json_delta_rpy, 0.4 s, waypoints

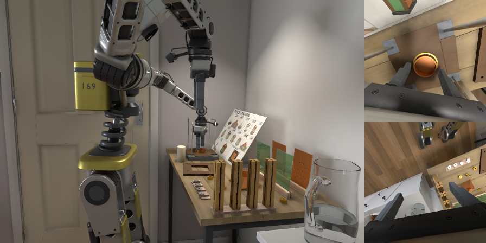R 284 -189 1143, 0 0 -100, 0 100 0, 110. L 351 525 846, 0 -1 -100, -38 -92 1, 67. Base. Camera 232 -939 1199, 1 99 -14, 100 0 2

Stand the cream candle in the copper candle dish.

{"right": {"position": {"x": -0.1, "y": -0.1, "z": 0.0}}, "left": {"position": {"x": -20.6, "y": -18.4, "z": 153.1}, "rotation": {"roll": 0.0, "pitch": 0.0, "yaw": 24.1}}, "base": {"forward": 0.0, "left": -0.2, "turn_left": 0.0}}
